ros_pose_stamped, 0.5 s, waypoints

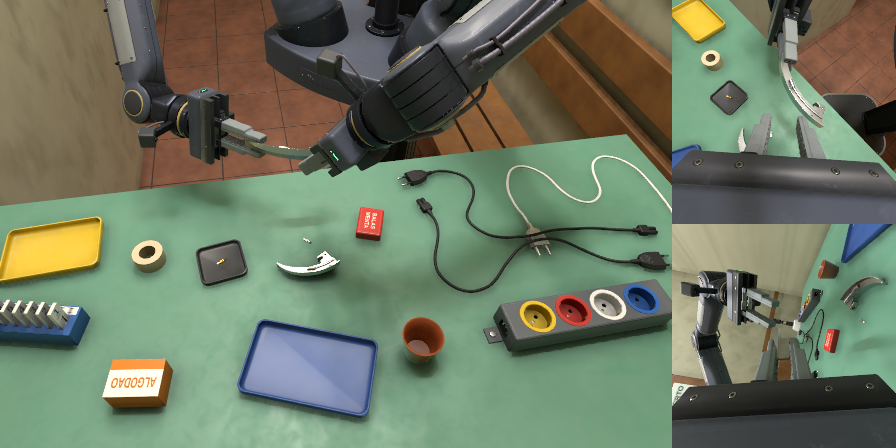R 497 14 947, 0 100 1, 28 1 -96, 14. L 507 128 979, -5 -63 -77, -100 9 0, 31. Camera 935 382 1436, -57 -29 -77, -48 88 2
right_pose: {position: {x: 0.4968, y: 0.0137, z: 0.9473}, orientation: {x: -0.695, y: -0.100, z: -0.102, w: 0.704}}
right_gripper: {position: 0.0136}
left_pose: {position: {x: 0.5067, y: 0.1279, z: 0.9786}, orientation: {x: 0.635, y: -0.695, z: 0.230, w: 0.248}}
left_gripper: {position: 0.0312}

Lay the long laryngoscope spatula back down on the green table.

right_pose: {position: {x: 0.4968, y: 0.0136, z: 0.9473}, orientation: {x: -0.695, y: -0.098, z: -0.098, w: 0.706}}
right_gripper: {position: 0.0001}
left_pose: {position: {x: 0.4780, y: 0.1180, z: 1.0036}, orientation: {x: 0.582, y: -0.777, z: 0.191, w: 0.144}}
